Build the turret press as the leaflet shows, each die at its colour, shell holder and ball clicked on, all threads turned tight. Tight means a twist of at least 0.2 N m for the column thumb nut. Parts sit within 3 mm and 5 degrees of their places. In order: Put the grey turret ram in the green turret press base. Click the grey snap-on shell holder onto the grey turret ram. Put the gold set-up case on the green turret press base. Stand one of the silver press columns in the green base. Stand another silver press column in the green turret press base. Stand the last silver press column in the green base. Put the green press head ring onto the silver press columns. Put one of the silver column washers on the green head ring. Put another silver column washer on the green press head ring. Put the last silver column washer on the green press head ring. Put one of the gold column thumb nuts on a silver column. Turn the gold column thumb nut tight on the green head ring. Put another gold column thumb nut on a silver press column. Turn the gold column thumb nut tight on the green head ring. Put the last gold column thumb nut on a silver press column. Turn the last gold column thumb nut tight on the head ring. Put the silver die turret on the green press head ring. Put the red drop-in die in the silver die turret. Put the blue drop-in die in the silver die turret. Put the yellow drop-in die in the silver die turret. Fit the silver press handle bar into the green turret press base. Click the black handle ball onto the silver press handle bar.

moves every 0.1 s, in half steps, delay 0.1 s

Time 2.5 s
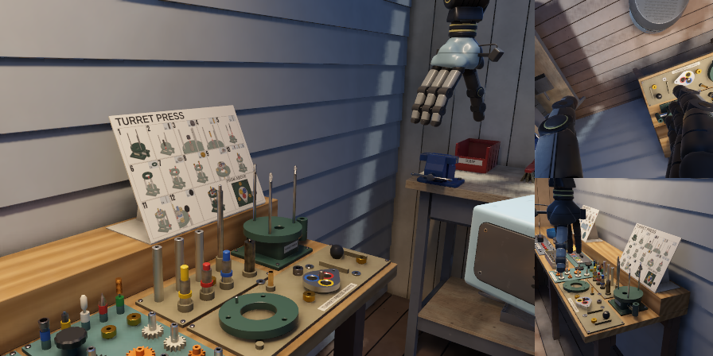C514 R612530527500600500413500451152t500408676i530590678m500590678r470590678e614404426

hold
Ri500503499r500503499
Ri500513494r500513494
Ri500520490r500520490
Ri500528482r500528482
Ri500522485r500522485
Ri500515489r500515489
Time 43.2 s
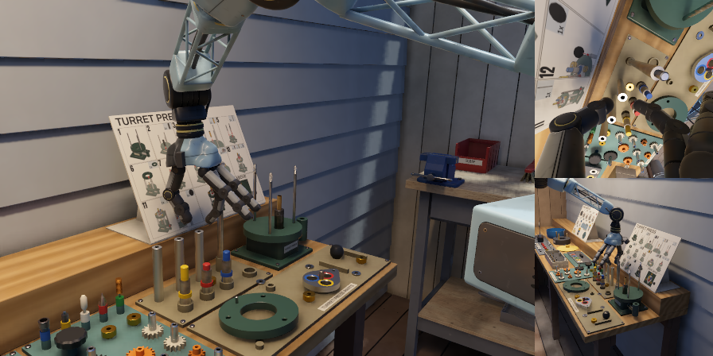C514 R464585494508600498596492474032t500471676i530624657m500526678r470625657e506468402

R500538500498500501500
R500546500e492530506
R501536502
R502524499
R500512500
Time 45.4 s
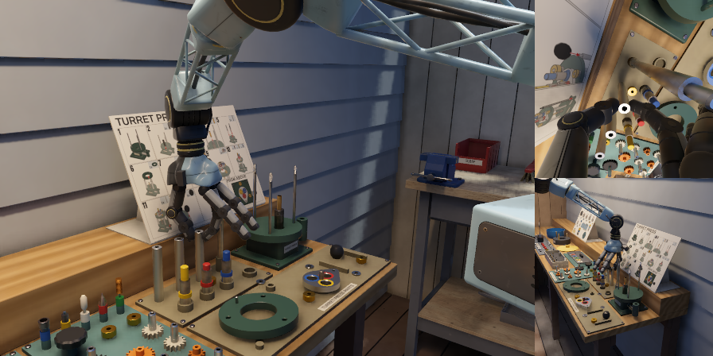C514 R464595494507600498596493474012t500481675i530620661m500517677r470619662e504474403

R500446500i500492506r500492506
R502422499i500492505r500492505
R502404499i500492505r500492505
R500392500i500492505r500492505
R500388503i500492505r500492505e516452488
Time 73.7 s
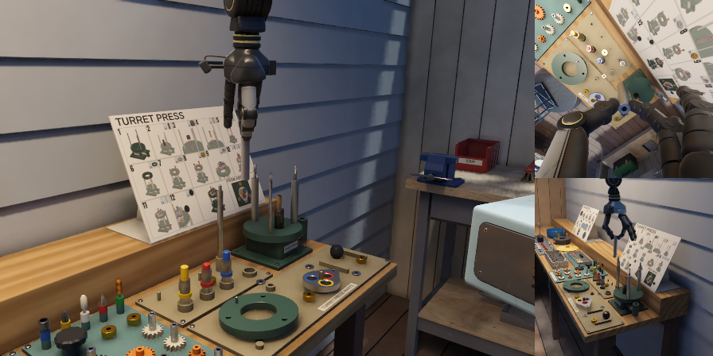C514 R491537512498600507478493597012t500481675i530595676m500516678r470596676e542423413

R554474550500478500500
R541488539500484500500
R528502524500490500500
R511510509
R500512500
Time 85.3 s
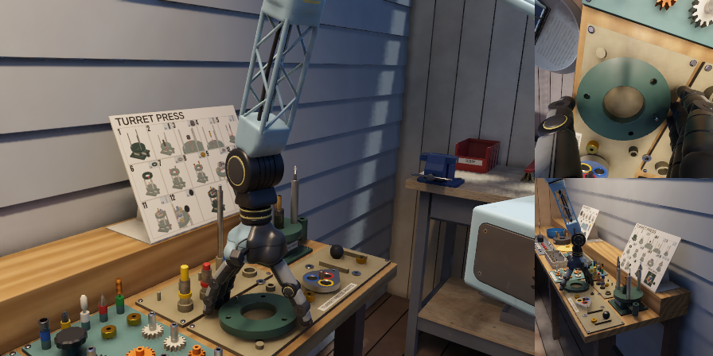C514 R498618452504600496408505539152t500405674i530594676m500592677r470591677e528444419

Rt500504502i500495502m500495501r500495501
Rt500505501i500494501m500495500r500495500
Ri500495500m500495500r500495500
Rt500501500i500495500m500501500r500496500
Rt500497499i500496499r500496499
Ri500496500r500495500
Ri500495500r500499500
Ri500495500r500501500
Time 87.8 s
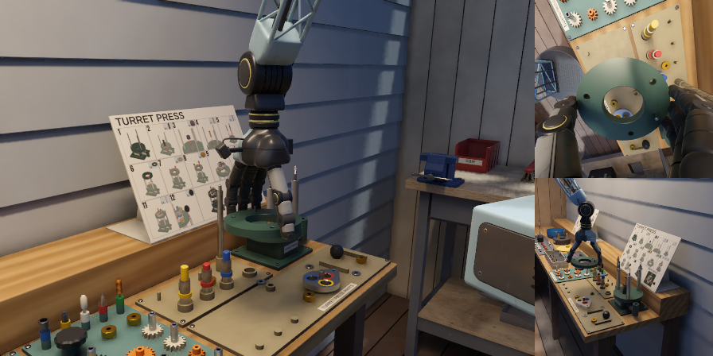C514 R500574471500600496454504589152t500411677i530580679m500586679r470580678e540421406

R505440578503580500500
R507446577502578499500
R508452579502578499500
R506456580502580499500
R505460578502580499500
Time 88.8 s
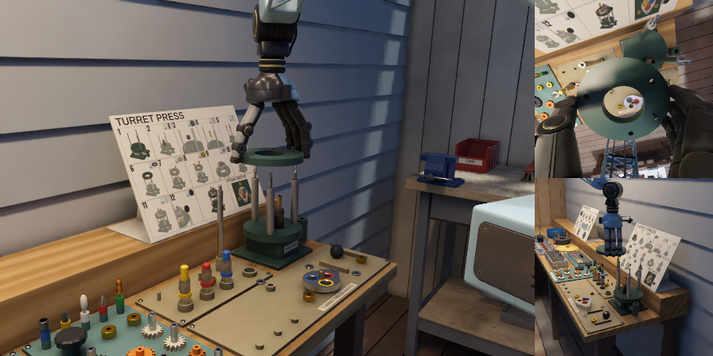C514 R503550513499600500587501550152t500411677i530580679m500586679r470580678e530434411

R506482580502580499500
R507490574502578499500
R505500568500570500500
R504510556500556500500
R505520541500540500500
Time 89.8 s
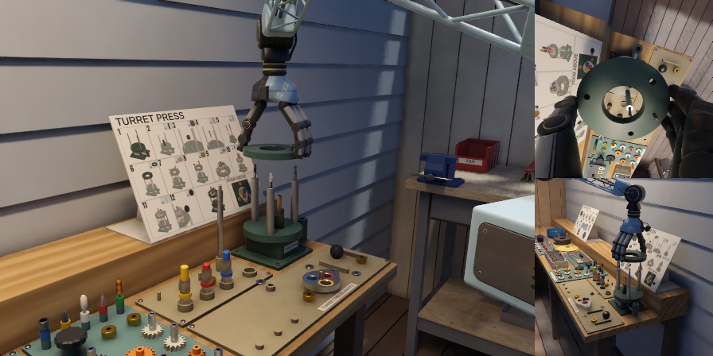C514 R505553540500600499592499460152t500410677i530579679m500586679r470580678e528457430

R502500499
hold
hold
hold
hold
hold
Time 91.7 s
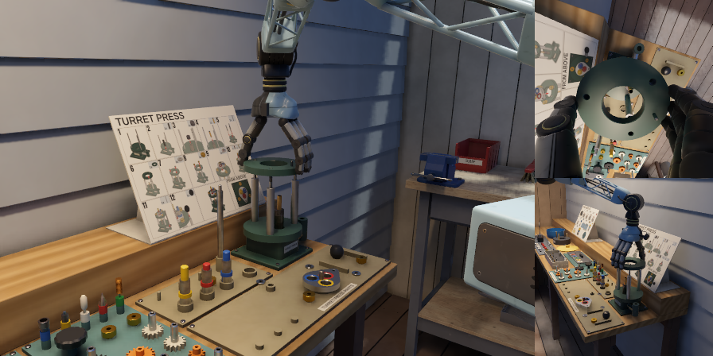C514 R506563539501600500592499460152t500410677i530579679m500585679r470579678e526461430

hold
R500510500
R500526500
R502534499
R502530499
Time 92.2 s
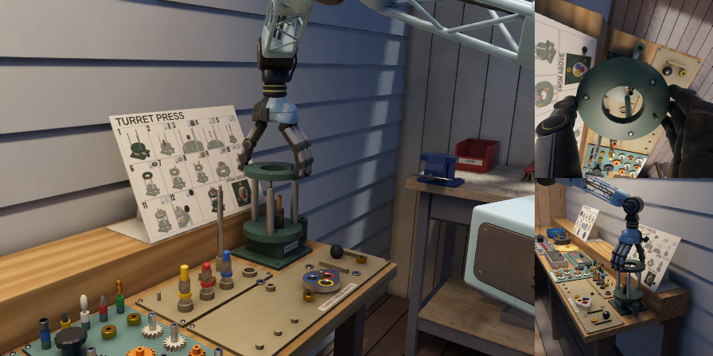C514 R506567539501600500592499460152t500410677i530579679m500585679r470579678e526462431

R502518499
R500508500
hold
hold
hold
R502500499t500511504i500494501m500494502r500492502
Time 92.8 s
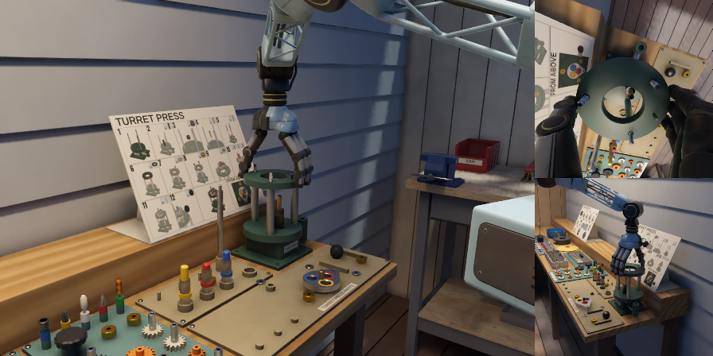C514 R506571539501600500592499460152t500410677i530579679m500585679r470579678e525465432

Rt500499500i500500501m500499500r500499500
R500498500i500501500m500501500r500501500
Ri500501500
Rt500501500i500501500m500501500r500501500
R500498500t500499500i500501500m500501500r500501500
R502488499t500495498i500505501m500505499r500505501
R502474499t500490494i500513497m500510496r500512499
R499458498t500492495i500513496m500508496r500514496
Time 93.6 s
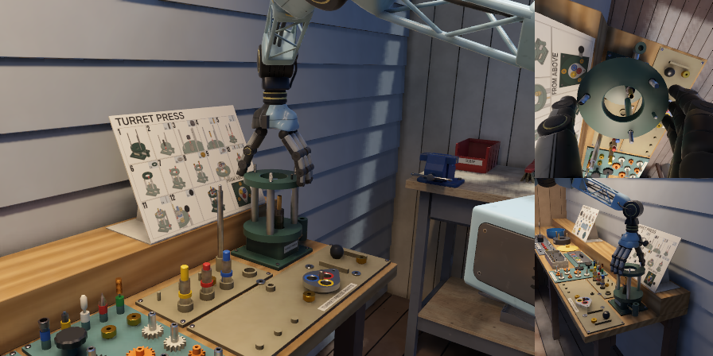C514 R506569539501600500592499460152t500405675i530585679m500590678r470585678e525464432

R500452500t500496497m500504497e502482489
R500452500m500501499
R500456500t500502501i500502499
R503472500t500501501
hold
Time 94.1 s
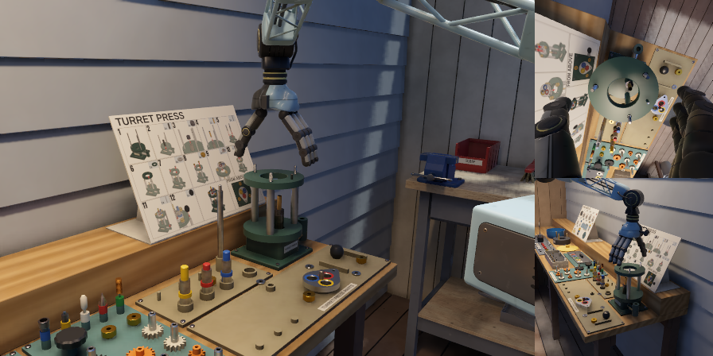C514 R506557539501600500592499460152t500401672i530596675m500596675r470597674e526459430

R500502500
hold
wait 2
Ri500502499r500501500
Rt500502501i500510495m500499501r500509496
Rt500504502i500519490m500496502r500517491
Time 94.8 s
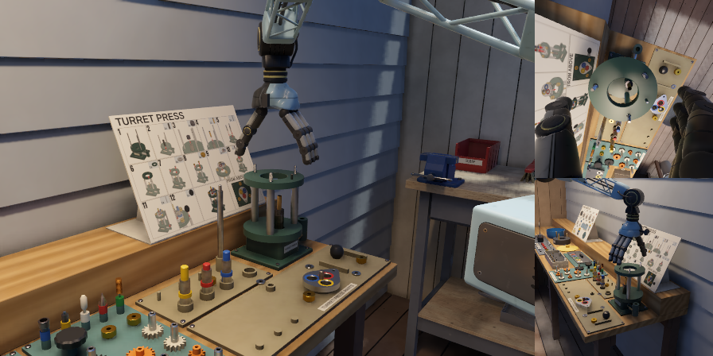C514 R506557539501600500592499460152t500401672i530597675m500596675r470598674e527459430

Rt500506503i500523486m500495503r500522487
Rt500505503i500518487m500495503r500516489
Ri500512491r500512490
hold
hold
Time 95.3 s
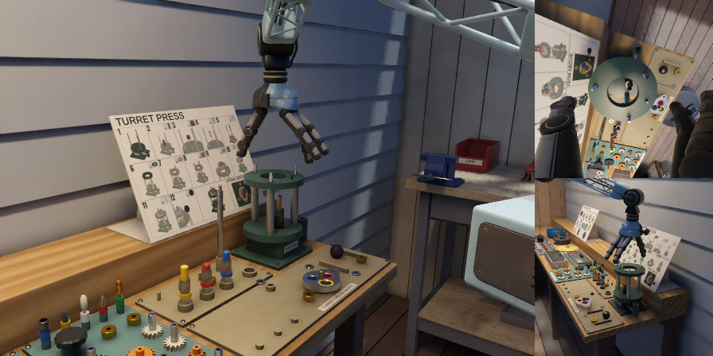C514 R506557539501600500592499460152t500406675i530623658m500591678r470622659e527459430

hold
R509488496500494500500
R523478491500488497500
R539474486499480496500
R551476482498474494500
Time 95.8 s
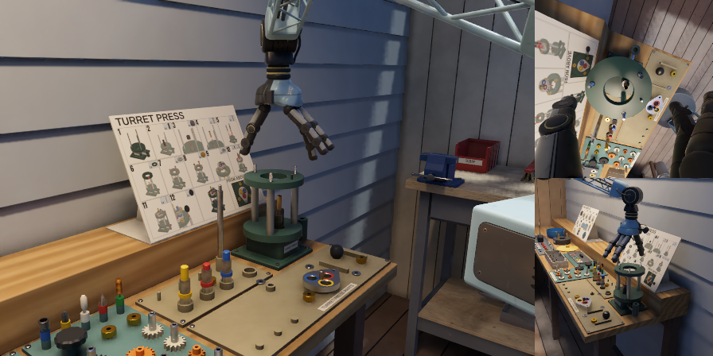C514 R509555538502600500594498466152t500407676i530625657m500590678r470624657e527456428

R562484477497468492500
R567490473497466490500
R569498472499464488500
R570504474499464488500e502470476
R572514473500464490500e503472478
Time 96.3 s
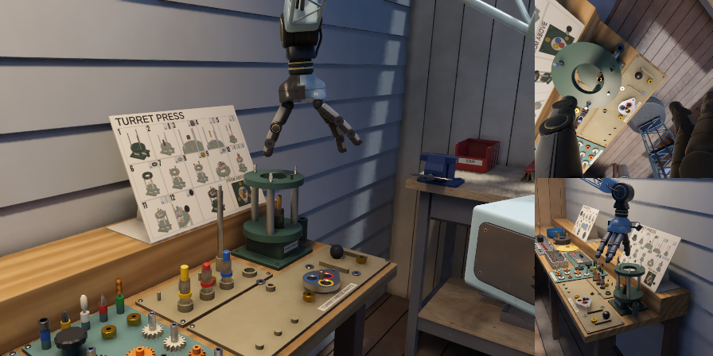C514 R526552531509600501600491497152t500407676i530625657m500590678r470624657e530445423

R572526473500464490500e504476482
R570542474500466490500
R566560474502468489500
R553580478501474492500
R540592483501480494500
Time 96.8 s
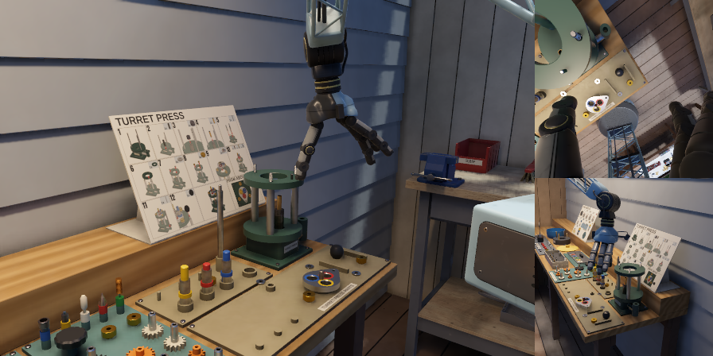C514 R545563524517598505594483528152t500407676i530625657m500590678r470624657e531440419

R524600492502488496500
R512604496
R502598496
R502588499e485554523
R502570499
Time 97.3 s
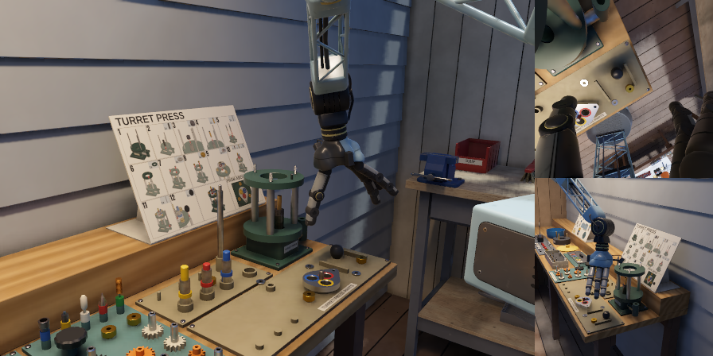C514 R549590522518598507591480535152t500407676i530625657m500590678r470624657e529450426

R500552500
R498530501
R500518500
R500510500
R500506500
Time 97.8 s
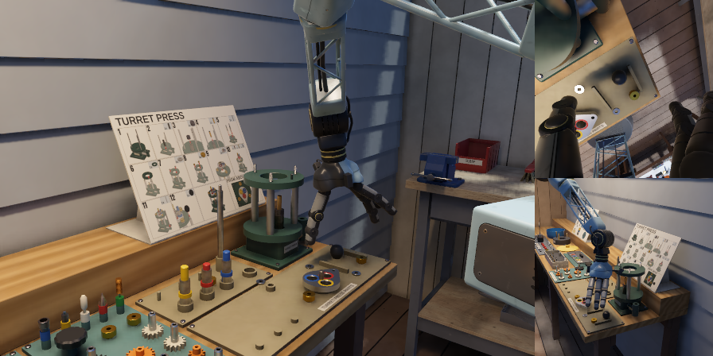C514 R549600522518598507592480535152t500407676i530625657m500590678r470624657e527458430

R500504500
R500502500500498500500
hold
R500500500500500500500
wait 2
R500514500
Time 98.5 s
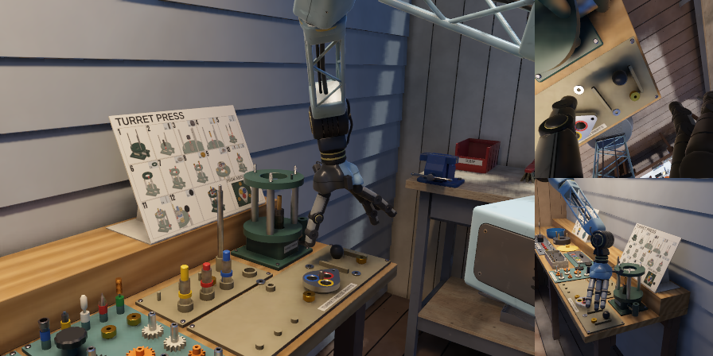C514 R549601522518598507591480536152t500407676i530625657m500590678r470624657e527459430

R500530500
R500544500
R502548499
R502540499
R500530500
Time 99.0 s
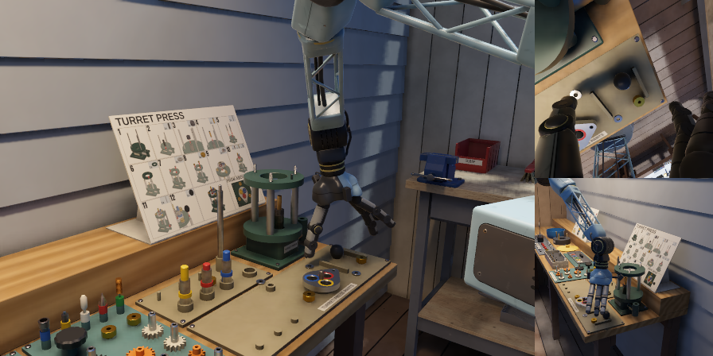C514 R549610522519598507591480536152t500407676i530625657m500590678r470624657e527464433

R500520500
R500512500
hold
hold
R502502493
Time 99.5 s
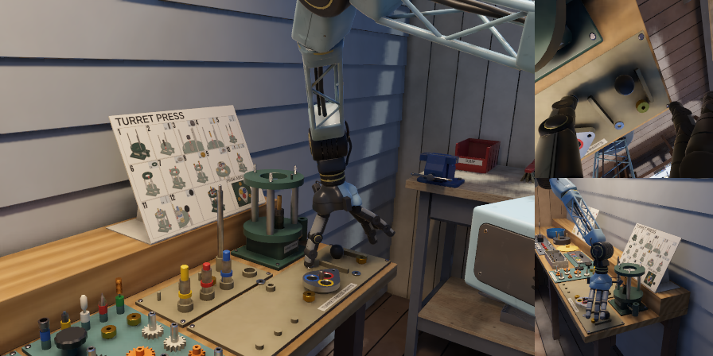C514 R549614522518598507591481536152t500407676i530625657m500590678r470624657e527467435

R506502488
R510502483
R510502480
R509502481t500501500
R508500484
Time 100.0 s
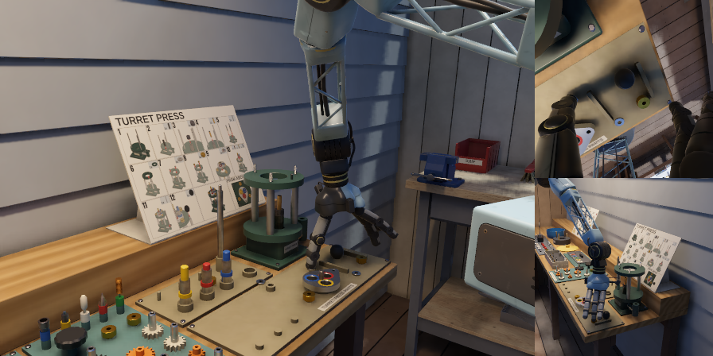C514 R551614519517598507592481535152t500407676i530625657m500590678r470624657e527464434

R506498491
R503494498
R500488500
R500480500
R500472500
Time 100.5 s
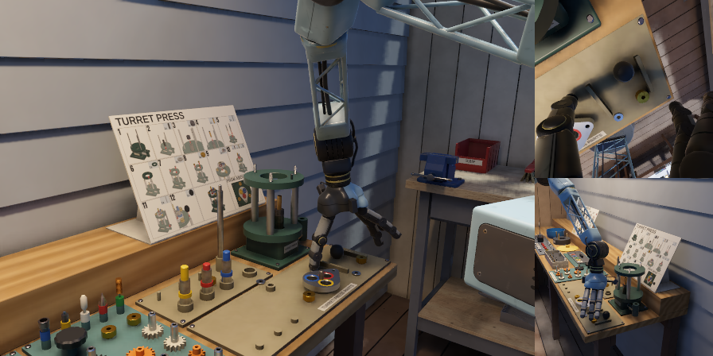C514 R552613517518598507591480536152t500408676i530625657m500590678r470624657e527463433

R500466500
R502462499
R502460499
R501468502
R501484502
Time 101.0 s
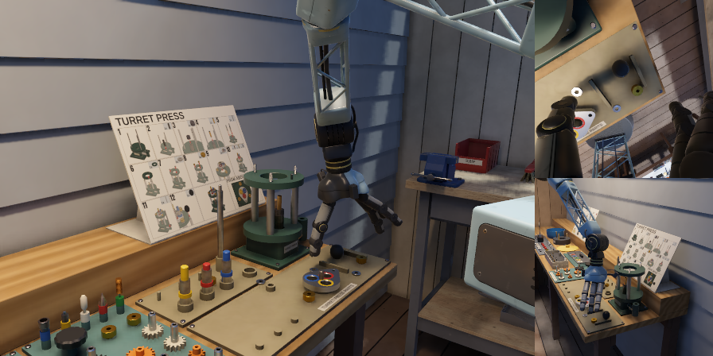C514 R552604517518598508591480536152t500408676i530625657m500590678r470624657e528456430

R498494501
hold
R500498500
hold
hold
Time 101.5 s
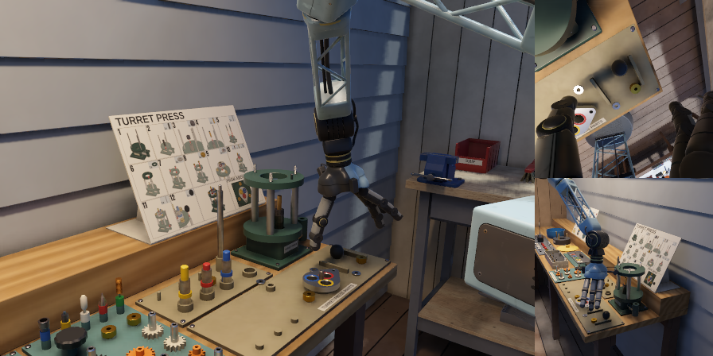C514 R552602517518598507591480536152t500408676i530625657m500590678r470624657e528455429

R499492498t500504500m500497500e495498494
R496486498498502501500t500507500m500493500e496494491
R490482497500506503500t500510500m500490500
R489482495500510503500t500511500m500490500
R486482495500512503500t500510500m500490500
R485482493498512504500t500508499m500490499
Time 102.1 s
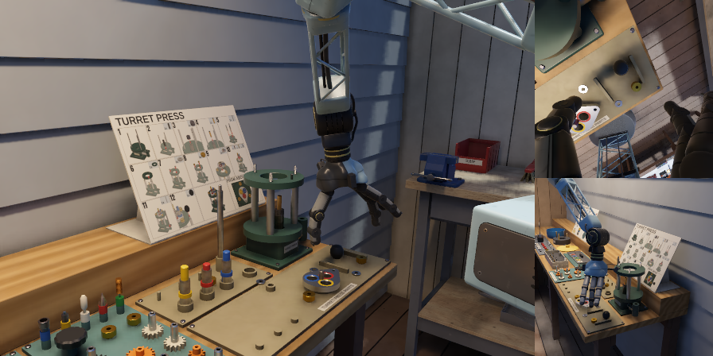C514 R550598517517598506593482532139t500418676i530625657m500580679r470624657e527454427

R482484493498514504500t500506499m500490499
R480484493498516504500t500506499m500490499
R476484490499518506500t500506500m500490500
R475484489499518506500t500507500m500489500
R477484489499518506500t500508500m500489500
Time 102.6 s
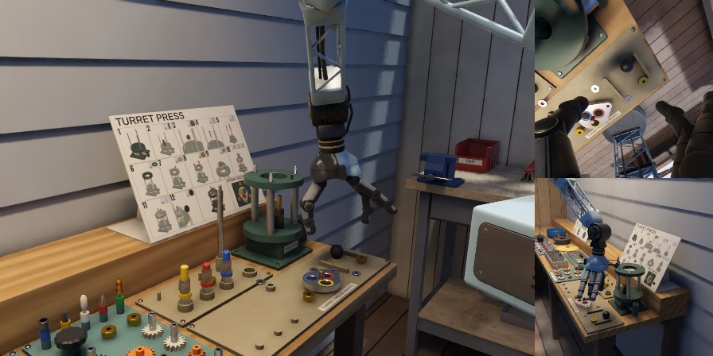C514 R545594515514599503597486519113t500428676i530625657m500564678r470624657e527452424

R477486489499518506500t500509500m500489500
R477488492499518506500t500509500m500489500
R476490490499518506500t500509500m500488494
R476492490499518506500t500509500m500488489
R477494489499518506500t500509500m500489485
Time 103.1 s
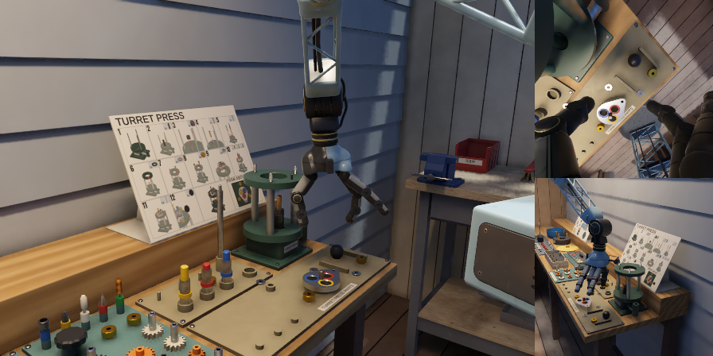C514 R538590512509600501600491502085t500439676i530625657m500547677r470624657e526450421

R477496489499518506500t500509500m500490487
R477502489500518507500t500509497m500490492
R482518493501514504500t500510492m500490497
R489534495500510503500t500511487m500497499
R493546498t500511485m500496500
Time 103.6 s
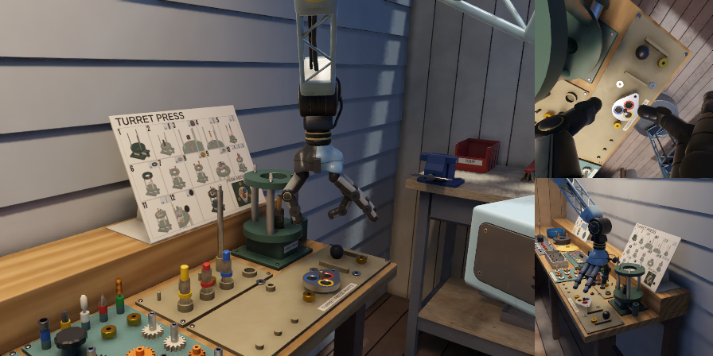C514 R532591509504600500599496486054t500452673i530625657m500530660r470624657e525450420

R500548500t500511489e492530513
R502546499t500509494e492530513
R500542500t500507498e494526512
R500534500t500499503m500498499
R500530500t500499502i500495504m500491496r500498502
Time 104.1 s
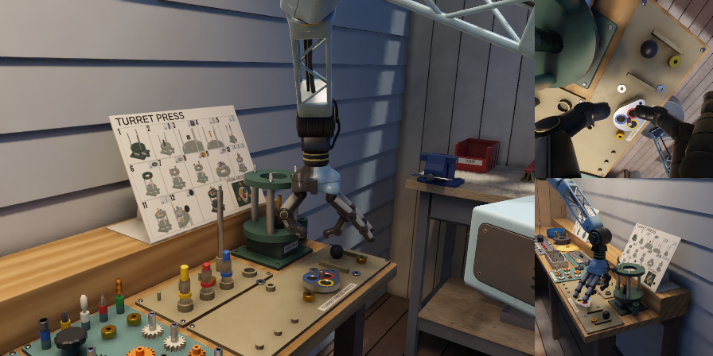C514 R531603509504600499599496484035t500468657i530625657m500526660r470624657e523457424

R500522500t500503500i500499500m500500501r500501500
R500520500i500501500m500502501
R502516499r500501500
R502514499
R500510500
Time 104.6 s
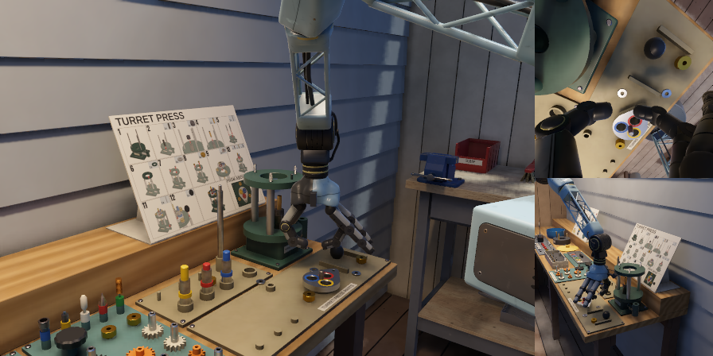C514 R531610509504600499599496484031t500471658i530624657m500525660r470625656e522461426

R501508502
hold
R500502500
hold
hold
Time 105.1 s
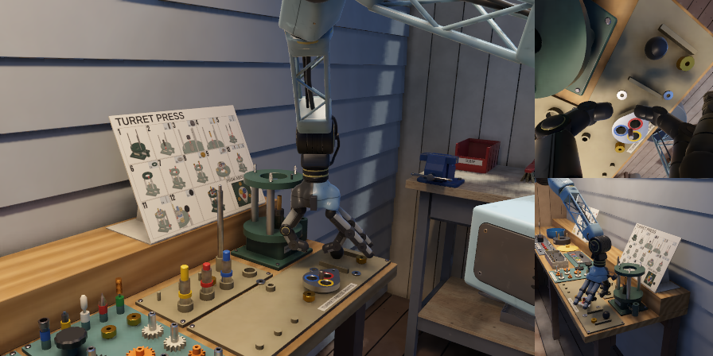C514 R531611509504600499599496484031t500471658i530625657m500526660r470625657e522463427

hold
R500514500
R500528500
R500542500
R500544500
R500538500
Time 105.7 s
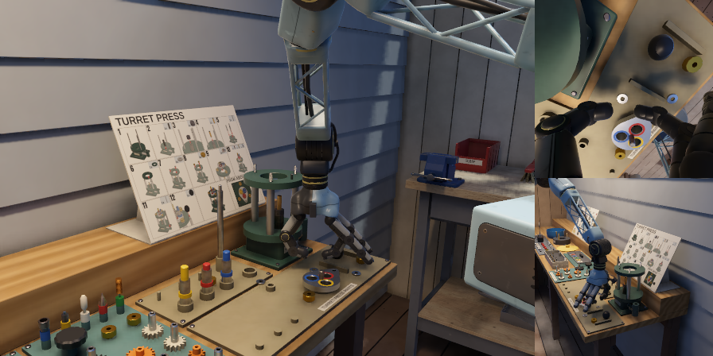C514 R531617509504600499599496484031t500471658i530625657m500526660r470625657e522466428

R500528500
R502518499
R502510499
hold
hold
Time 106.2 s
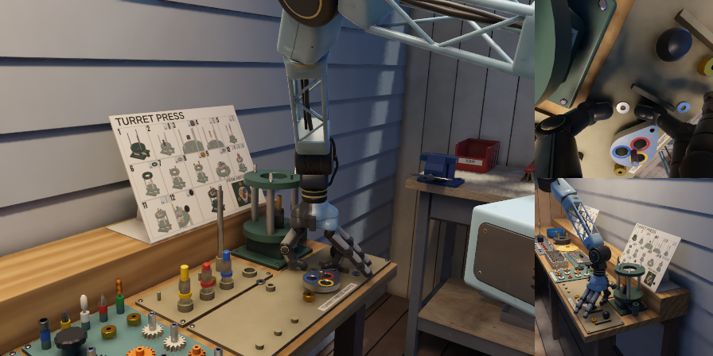C514 R531624509504600499599496484031t500471658i530625657m500526660r470625657e522471431

Rt500502500m500498500
Rt500505500m500495500
hold
Rm500495500
Rt500503500m500495500
Rm500495500
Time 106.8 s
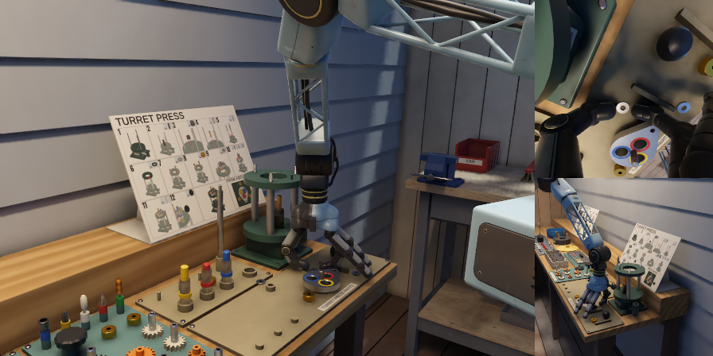C514 R531624509504600499599496484021t500476658i530625657m500520660r470625657e522471431

Rt500503500m500495500
Rt500504500m500495500
Rm500495500
Rt500500499m500499499
R500502500t500501498i500497503m500496497r500497503
Rt500503498i500493506m500493496r500493506
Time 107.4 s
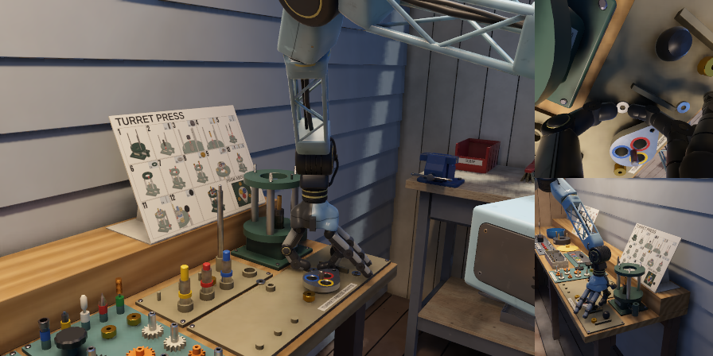C514 R531624509504600499599496484014t500478658i530625657m500516661r470625657e522471431

Rt500504498i500493506m500492496r500493506
R500494500t500505498i500492506r500492506
R500488500i500492506r500492506
R500484500i500492506r500492506
R500482500i500492505r500492505
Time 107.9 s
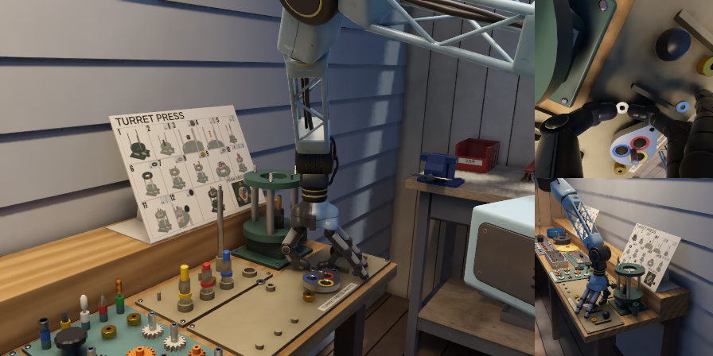C514 R531623509504600499599496484014t500478658i530615664m500515660r470615665e522470430

R500480500i500492505r500492505e496492491
R500478500i500492505r500492505
R500470500i500492505r500492505
R501456502i500492505r500493504
R500434500
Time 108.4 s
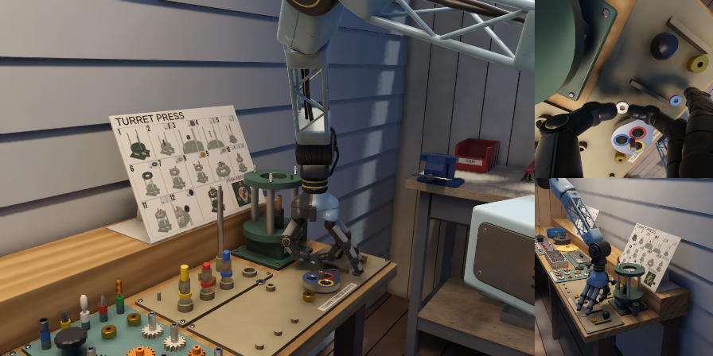C514 R531617509504600499599496483014t500478658i530603672m500515660r470603673e522466428

R499416498
R498400501
R498392504500498500500e511438465
R491390509499492498500i500500499r500498500e510446466
R485392516499486498500e513452473
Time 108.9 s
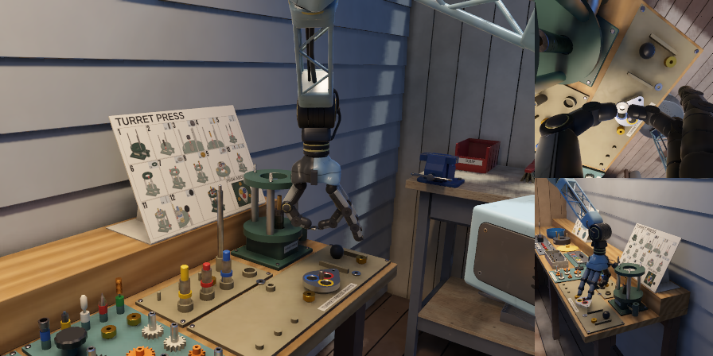C514 R531594510503600500599497484014t500478658i530598676m500515660r470599675e524451421

R474398529499478498500r500498501e515462484
R464404539497470500500i500497501r500497501e516474495
R452414550497462500500
R444426558499456498500
R435444567500448500500
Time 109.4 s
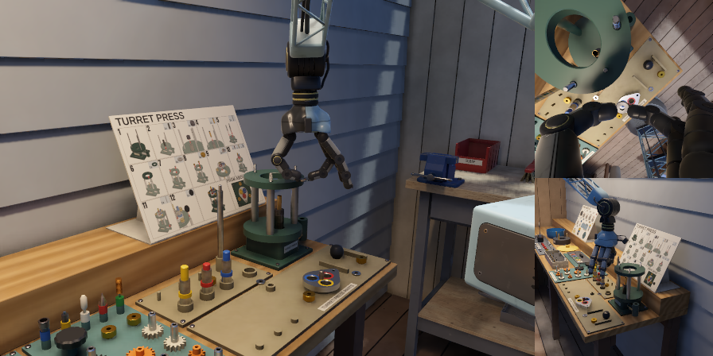C514 R523567518504600500600496507014t500478658i530596676m500515660r470595676e528442417

R430458573500444500500
R428472577500440500500
R426486579498440501500
R428500575498442501500
R436512569501448502500
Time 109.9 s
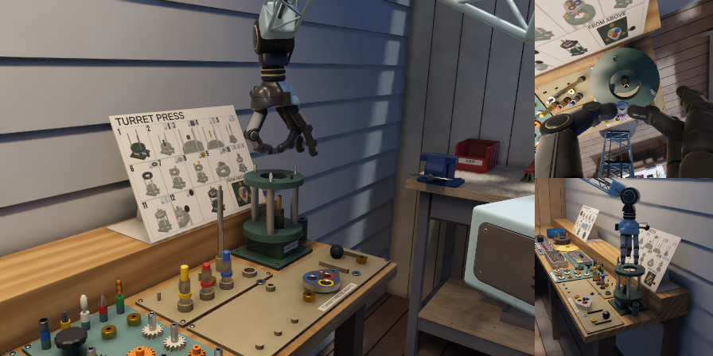C514 R504556537505600502583495556014t500478658i530595676m500515660r470594676e532451431

R454524549502462503500
R471530528501478504500
R488526514500490503500
R496520505
R498512501
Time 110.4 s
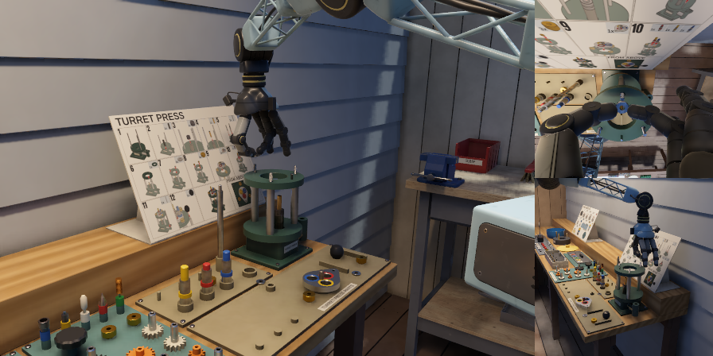C514 R494561549504600502562496578014t500478658i530595676m500515660r470594676e535467443

R499508498
R500506500501500502500e492502493
hold
hold
hold
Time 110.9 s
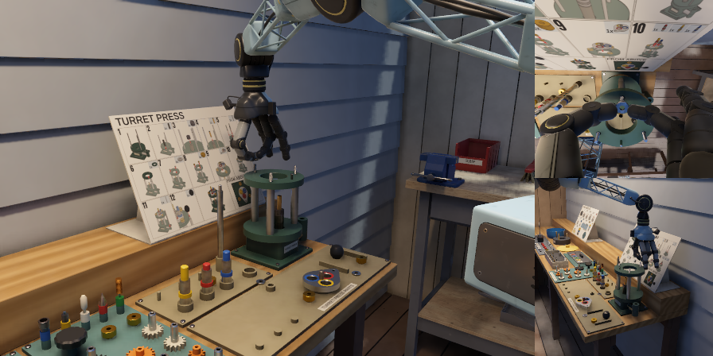C514 R494563549503600503562496578014t500478658i530595676m500515660r470594676e534468443

hold
hold
hold
hold
R502510499498500504500
R502520499498500507500
